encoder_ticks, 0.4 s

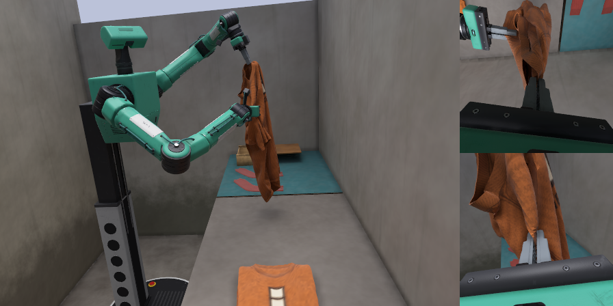R joints 57 31 -60 100 103 -25 -37, 641 55 586, 28 96 -9, 96 -28 0, 3. L joints 125 30 -93 90 -79 93 45, 627 125 808, 38 1 -92, 23 97 10, 3. Torso joints 938. Base. Camera 707 -1529 840, -12 95 -28, 99 10 -8
2702,2397,1368,3184,3217,1758,1622,3,3473,2390,987,3070,1145,3109,2562,3,938,0,0,2048

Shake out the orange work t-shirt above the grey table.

2839,2457,1320,3222,3173,1680,1793,0,3460,2456,991,3143,1101,3064,2493,0,938,0,0,2048
